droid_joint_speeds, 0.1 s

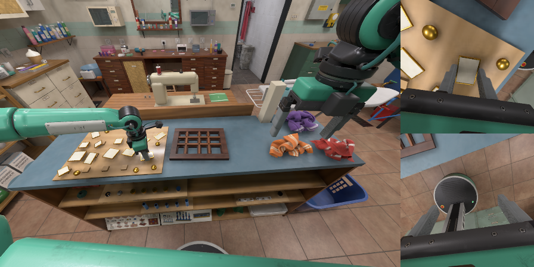R joints 120 54 -83 126 -56 104 -103, 385 -218 315, 0 0 -100, 0 -100 0, 110. L joints 104 57 -115 118 -90 75 -7, 501 277 36, 0 0 -100, -92 -40 0, 38. Torso joints 596. Base. Camera 138 6 531, 72 5 -69, 6 -100 0

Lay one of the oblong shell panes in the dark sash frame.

[-0.01, 0.00, -0.01, -0.01, -0.01, 0.00, -0.01, 0.00, 0.01, -0.17, 0.09, -0.10, 0.10, 0.04, 0.01, 0.69, 0.001, 0.000, 0.000, 0.00]
